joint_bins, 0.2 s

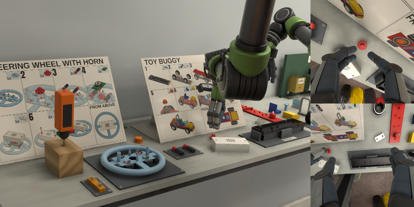R joints 0 24 84 43 -108 84, 618 -140 193, 14 5 -99, 30 -95 0, 126, tips 0 -75 146, 12 74 147, -12 74 147. L joints -17 9 84 19 -61 147, 544 53 58, -4 4 -100, 70 -71 -6, 26, tips 0 22 145, 12 -21 147, -12 -21 147. Torso joints 735. Base. Camera -691 721 524, 90 -32 -28, -31 -95 7

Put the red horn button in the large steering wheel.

128 128 128 128 128 128 255 128 128 128 128 128 128 128 128 128 129 129 121 128 132 126 52 128 128 128 128 128 128 128 128 128 128 128 128 128
